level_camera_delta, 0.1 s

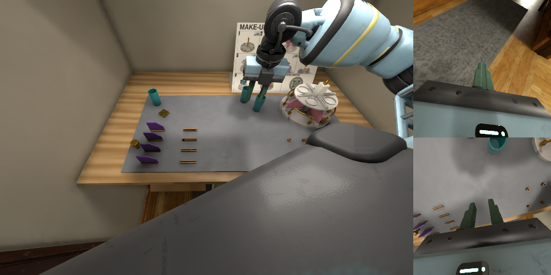R 164 312 381, 0 100 1, 99 0 -12, 28. L -124 900 -437, 34 57 -74, -91 0 -42, 0. Base. Head -25 56. Camera 1288, 0 83 56, 100 0 0

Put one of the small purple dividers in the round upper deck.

R436509479499467501500 L500500500500500500501 B500500500
